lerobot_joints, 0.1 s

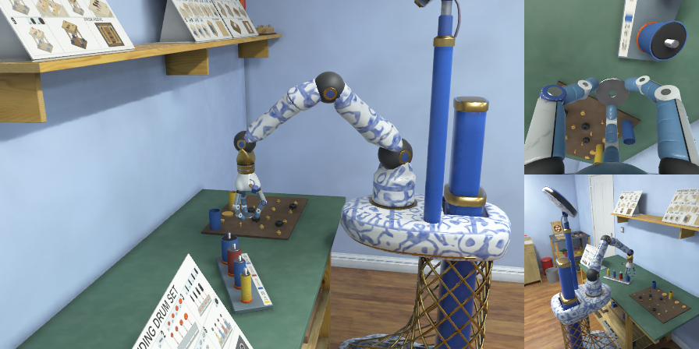R joints -37 41 -29 95 24 51 -5, 535 139 148, 0 -1 -100, 100 6 -1, 42, tips 0 -29 146, 25 14 146, -26 15 146. Torso joints 533. Base. Camera 43 1728 772, 26 -93 -28, -97 -26 -3
{"j1.pos": -37.3, "j2.pos": 40.6, "j3.pos": -29.5, "j4.pos": 95.0, "j5.pos": 24.0, "j6.pos": 51.2, "j7.pos": -5.2, "grip.pos": 30, "thumb_x.pos": 0.0, "thumb_y.pos": -29.0, "thumb_z.pos": 146.4, "index_x.pos": 25.4, "index_y.pos": 14.4, "index_z.pos": 146.3, "middle_x.pos": -25.5, "middle_y.pos": 14.7, "middle_z.pos": 146.3, "t1.pos": 533.1, "forward.pos": 0.0, "left.pos": 0.0, "turn_left.pos": 0.0}

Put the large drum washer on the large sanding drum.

{"j1.pos": -39.5, "j2.pos": 44.2, "j3.pos": -28.6, "j4.pos": 86.5, "j5.pos": 23.9, "j6.pos": 55.5, "j7.pos": 0.3, "grip.pos": 20, "thumb_x.pos": 0.0, "thumb_y.pos": -24.3, "thumb_z.pos": 145.2, "index_x.pos": 18.2, "index_y.pos": 9.8, "index_z.pos": 143.6, "middle_x.pos": -18.3, "middle_y.pos": 11.1, "middle_z.pos": 144.2, "t1.pos": 533.1, "forward.pos": 0.0, "left.pos": 0.0, "turn_left.pos": 0.0}
